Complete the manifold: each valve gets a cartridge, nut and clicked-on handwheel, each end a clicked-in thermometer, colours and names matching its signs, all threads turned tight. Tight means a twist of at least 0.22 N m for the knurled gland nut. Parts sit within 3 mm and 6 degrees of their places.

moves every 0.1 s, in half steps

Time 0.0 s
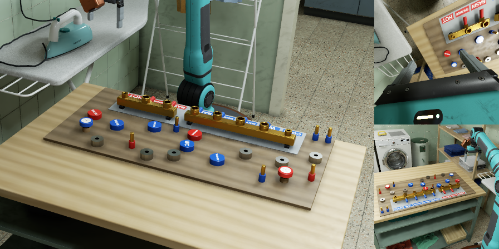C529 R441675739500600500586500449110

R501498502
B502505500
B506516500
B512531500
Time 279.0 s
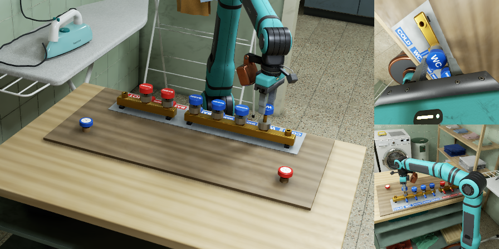C529 R576720679500600500441500419046

R500522503
R498522501
R498524501
R497528502
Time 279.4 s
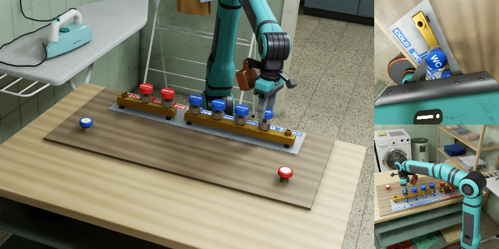C529 R576724679500600500441500419046

R500524503
R500526503
R500528503500500500500
hold
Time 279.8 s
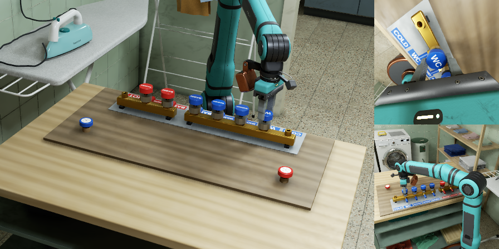C529 R576725679500600500441500419046

R497528502
hold
hold
R498516504
R498506504
R498500504
R498494504
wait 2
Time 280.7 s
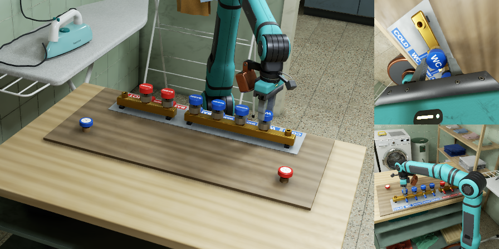C529 R576725679501600500441500419046

hold
R498494504500500500517
hold
hold
hold
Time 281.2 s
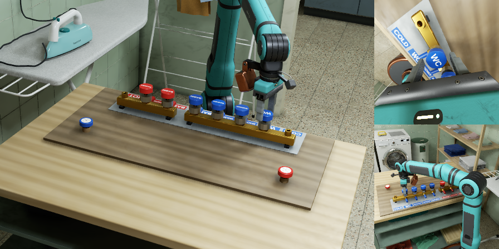C529 R576724680501600500441500419063

R500484500498498501496
R500458500498492501500
R503446483500476500500
R507452455500454500500
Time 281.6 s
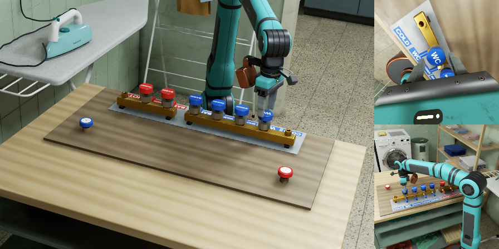C529 R576719679500600499445500417059

R512476420500430500500
R519496391500410500500
R522512373500394500500
R524526367500384500500
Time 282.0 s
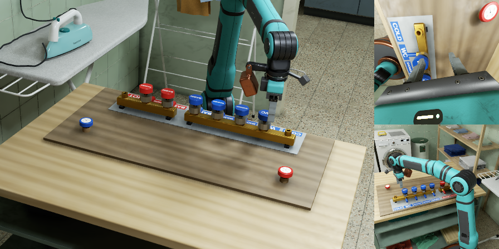C529 R579717662500600500489500401059

R524538367498378500500
R523542367498376500500
R523542372498380500500
R521540375498386499500
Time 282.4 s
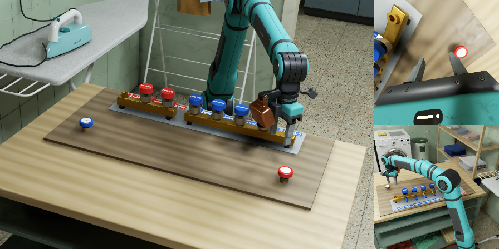C529 R582723642500600501550500414059

R519536393498400499500
R514526418499416499500
R509516448497440500500
R504504475
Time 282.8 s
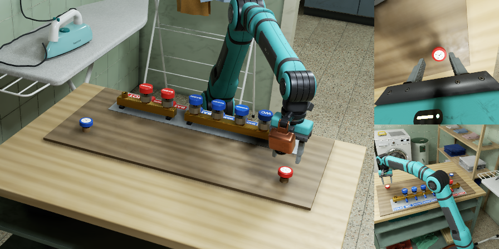C529 R586730623500600501591500459059

hold
R500496500500498500500
hold
hold
